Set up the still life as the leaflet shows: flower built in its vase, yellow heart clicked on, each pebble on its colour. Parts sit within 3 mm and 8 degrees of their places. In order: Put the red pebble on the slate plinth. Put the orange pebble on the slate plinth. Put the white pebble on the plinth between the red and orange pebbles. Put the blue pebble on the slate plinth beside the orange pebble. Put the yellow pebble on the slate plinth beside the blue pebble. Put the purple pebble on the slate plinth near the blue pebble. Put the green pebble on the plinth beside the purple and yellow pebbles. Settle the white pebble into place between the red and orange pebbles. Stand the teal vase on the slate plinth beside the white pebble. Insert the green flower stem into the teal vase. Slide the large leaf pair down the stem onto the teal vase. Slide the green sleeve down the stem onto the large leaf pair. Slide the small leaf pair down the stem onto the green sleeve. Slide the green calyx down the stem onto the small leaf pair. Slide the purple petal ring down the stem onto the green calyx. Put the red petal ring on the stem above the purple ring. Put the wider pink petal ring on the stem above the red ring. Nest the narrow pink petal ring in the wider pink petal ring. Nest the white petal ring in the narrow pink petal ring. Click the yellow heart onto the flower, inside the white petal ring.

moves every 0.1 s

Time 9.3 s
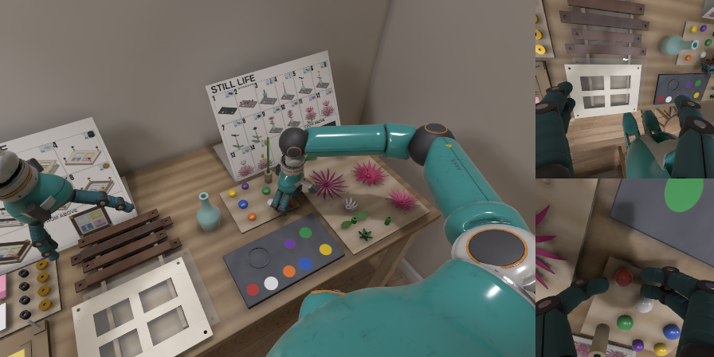C548 R514683388500600500444500417036t500473629i512526631m488526631e588617377 L417620327520597514585475546126t500575645i512426647m488426647e397583247

R500505500
R500505500
R500506500
R500506500
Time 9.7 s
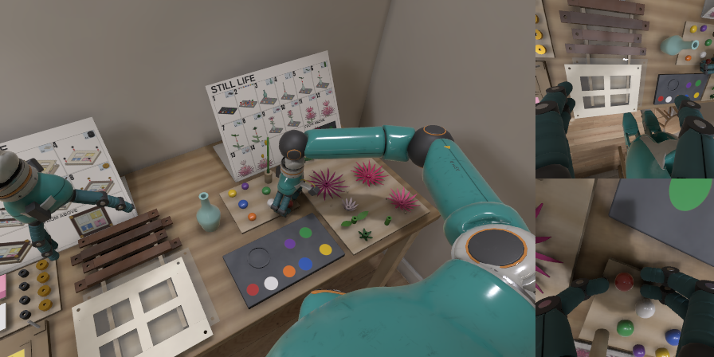C548 R514685388500600500444500417036t500473629i512526631m488526631e587618377 L417620327520597514585475546126t500575645i512426647m488426647e397583247

R500505500
R500500500
hold
hold
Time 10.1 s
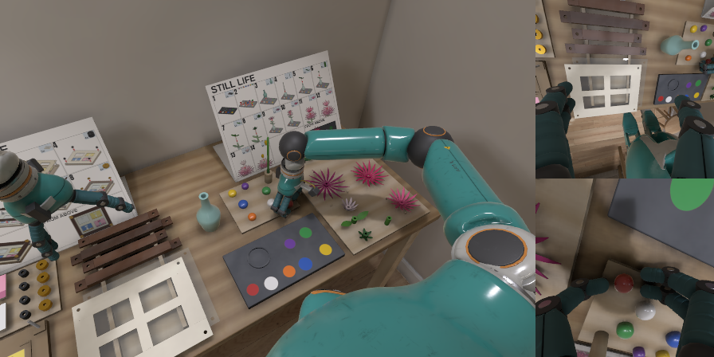C548 R514685388500600500444500417036t500473629i512526630m488526630e587619377 L417620327520597514585475546126t500575645i512426647m488426647e397583247

hold
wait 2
Rt500505500i500495500m500495500
R499499500
Rt500505500m500495500
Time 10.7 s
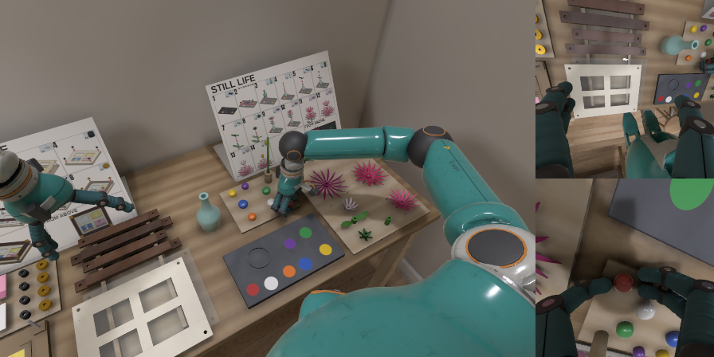C548 R514685388500600500444500417028t500477629i512522630m488522630e587618377 L417620327520597514585475546126t500575645i512426647m488426647e397583247

Ri500495500m500495500
Rt500502500i500495500m500495500
Rt500502500i500495500m500495500
Rt500503500i500495500m500495500
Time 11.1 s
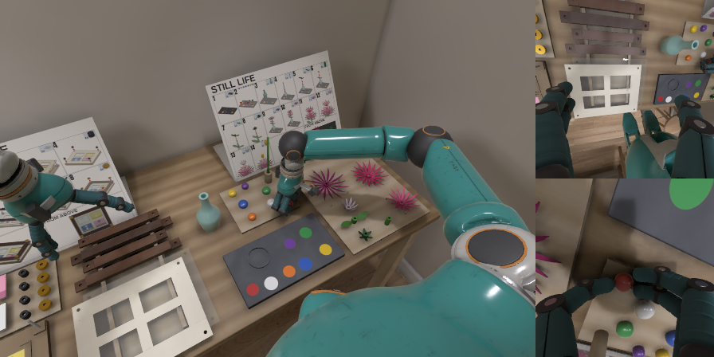C548 R514685388500600500444500417020t500480630i512517630m488517630e587618377 L417620327520597514585475546126t500575645i512426647m488426647e397583247

Rt500504500i500495500m500495500
Rt500504500i500495500m500495500
Rt500504500i500495500m500495500
Rt500500499i500500499m500499499
Rt500502498i500498498m500498498
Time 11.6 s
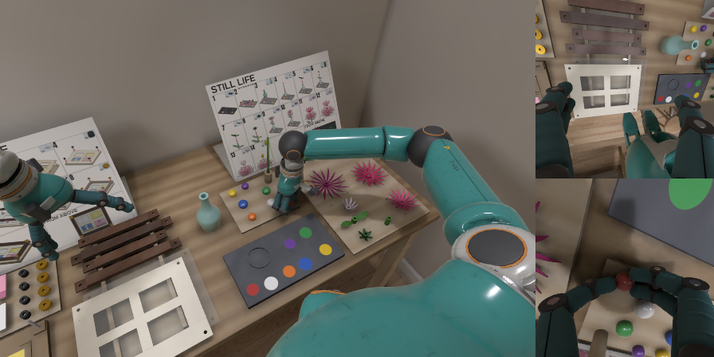C548 R514685388500600500444500417014t500482630i512513631m488513631e587618377 L417620327520597514585475546126t500575645i512426647m488426647e397583247

Rt500504496i500497497m500497497
Rt500505497
R500499500t500505498i500495498m500495498
R500491499
